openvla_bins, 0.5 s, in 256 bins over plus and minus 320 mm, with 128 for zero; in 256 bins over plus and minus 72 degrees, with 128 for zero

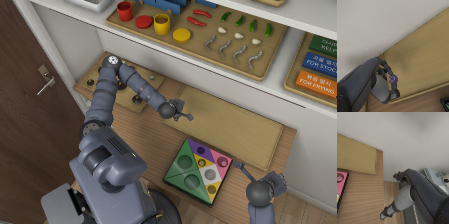R 349 275 948, 3 51 86, 84 -49 26, 96, tips 15 -12 123, 21 106 124, 4 106 125, -13 107 122, -28 104 102. L 55 13 1320, 4 51 86, -38 80 -46, 12, tips 18 -28 107, 18 -64 108, 6 -45 63, -10 -42 56, -22 -42 51. Base. Camera 2043, -3 -51 -86

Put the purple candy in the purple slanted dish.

128 128 128 128 128 128 255 128 128 128 128 128 128 128 128 128 128 128 128 128 128 128 155 173 109 128 131 133 0 128 128 128 128 128 128 128 128 128 128 128 128 128 128 128 128 128 128
